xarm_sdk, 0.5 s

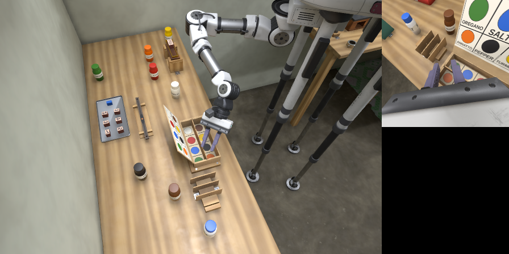R 426 525 914, 14 70 -70, 98 -21 -1, 28. Base. Camera 356 1015 1755, 15 -55 -82, -96 -26 0
arm.set_servo_cartesian([425.9, 525.1, 913.9, -179.2, -45.3, 77.2])
arm.set_gripper_position(219)
base.move(0.0, 0.0, 0.0)

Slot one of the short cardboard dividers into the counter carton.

arm.set_servo_cartesian([399.6, 559.5, 923.0, -179.0, -48.6, 54.7])
